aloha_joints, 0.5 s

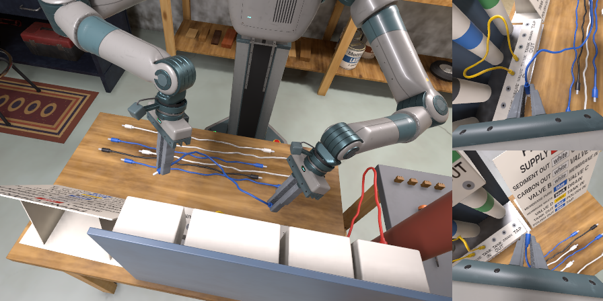R joints 87 39 -92 107 -112 88 -66, 655 -214 206, 28 -13 -95, -69 -72 -11, 13. L joints 54 37 -63 104 -119 69 -13, 659 100 113, 31 -41 -86, -92 -36 -16, 13. Torso joints 739. Base. Camera 1005 -24 800, -59 -5 -80, -17 98 6
[0.944, 0.640, -1.091, 1.807, -2.084, 1.203, -0.233, 0.10, 1.512, 0.678, -1.599, 1.874, -1.954, 1.539, -1.147, 0.10, 0.739, 0.000, 0.000, 0.000]

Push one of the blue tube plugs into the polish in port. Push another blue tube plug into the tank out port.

[0.671, 0.460, -0.944, 1.745, -2.398, 0.742, -0.022, 0.00, 1.597, 0.638, -1.515, 1.709, -1.812, 1.384, -1.790, 0.00, 0.739, 0.000, 0.000, 0.000]
